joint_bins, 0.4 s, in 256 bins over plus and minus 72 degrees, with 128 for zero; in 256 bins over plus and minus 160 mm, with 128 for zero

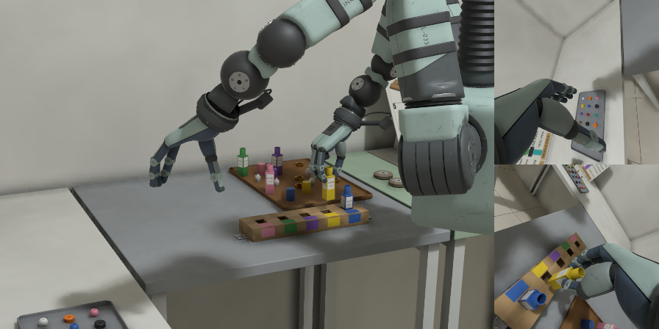R joints 152 16 -35 132 -42 -11 -79, 376 -271 908, 0 -1 -100, 63 77 -1, 15, tips 13 26 104, 20 55 105, 5 54 105, -9 35 47. L joints 170 -13 -36 129 -34 -11 -11, 433 288 1053, 0 0 -100, -100 0 0, 81, tips 13 10 103, 18 -89 104, 3 -89 105, -11 -90 102. Torso joints 680. Base. Camera -109 1373 1444, 36 -89 -29, -92 -38 0

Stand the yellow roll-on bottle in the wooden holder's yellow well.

124 128 132 130 129 136 128 1 128 128 128 128 128 128 128 128 128 128 128 128 128 128 128 128 128 128 128 255 128 128 128 128 128 128 128 128 128 128 128 128 128 128 128 128
